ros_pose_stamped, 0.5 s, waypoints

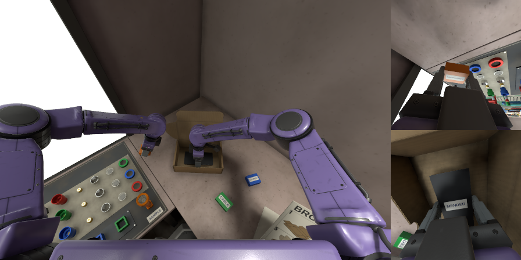R 490 -15 27, 0 0 -100, 100 -4 0, 74. L 494 241 112, 2 42 -91, -100 5 0, 51. Base. Head 0 52. Camera 126 0 735, 62 0 -79, 0 -100 0
right_pose: {position: {x: 0.4897, y: -0.0152, z: 0.0268}, orientation: {x: -0.722, y: -0.691, z: 0.001, w: 0.000}}
right_gripper: {position: 0.0738}
left_pose: {position: {x: 0.4941, y: 0.2415, z: 0.1118}, orientation: {x: -0.675, y: 0.706, z: 0.150, w: 0.155}}
left_gripper: {position: 0.0508}
base: {forward: 0.0000, left: 0.0000, turn_left: 0.000}
head: {pan: 0.001, tilt: 0.907}

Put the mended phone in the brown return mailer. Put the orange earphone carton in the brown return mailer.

right_pose: {position: {x: 0.4898, y: -0.0157, z: 0.0152}, orientation: {x: -0.722, y: -0.691, z: 0.001, w: 0.000}}
right_gripper: {position: 0.0878}
left_pose: {position: {x: 0.4938, y: 0.2416, z: 0.1120}, orientation: {x: -0.675, y: 0.706, z: 0.150, w: 0.155}}
left_gripper: {position: 0.0485}
base: {forward: -0.0001, left: 0.0000, turn_left: 0.000}
